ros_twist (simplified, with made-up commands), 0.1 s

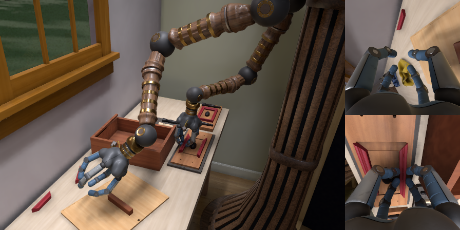R 410 132 41, 9 2 -100, 84 -54 6, 27, tips 0 -22 178, 25 1 179, 1 24 178, -23 0 178. L 518 733 146, 52 59 -62, 19 -79 -59, 50, tips 0 35 179, 35 0 178, 0 -34 179, -34 0 179. Base. Camera -123 1291 867, 42 -78 -46, -87 -49 5

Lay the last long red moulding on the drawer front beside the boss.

right_twist: {linear: {x: -0.011, y: -0.005, z: -0.005}, angular: {x: 0.00, y: 0.10, z: 0.00}}
right_gripper: {position: 0.012}
right_thumb: {thumb_x: 0.000, thumb_y: 0.000, thumb_z: 0.000}
right_index: {index_x: 0.000, index_y: 0.000, index_z: 0.000}
right_middle: {middle_x: 0.000, middle_y: 0.000, middle_z: 0.000}
right_ring: {ring_x: 0.000, ring_y: 0.000, ring_z: 0.000}
left_twist: {linear: {x: 0.000, y: 0.000, z: 0.000}, angular: {x: 0.00, y: 0.00, z: 0.00}}
left_gripper: {position: 0.050}
left_thumb: {thumb_x: 0.000, thumb_y: 0.000, thumb_z: 0.000}
left_index: {index_x: 0.000, index_y: 0.000, index_z: 0.000}
left_middle: {middle_x: 0.000, middle_y: 0.000, middle_z: 0.000}
left_ring: {ring_x: 0.000, ring_y: 0.000, ring_z: 0.000}
cmd_vel: {linear: {x: 0.000, y: 0.000}, angular: {z: 0.00}}
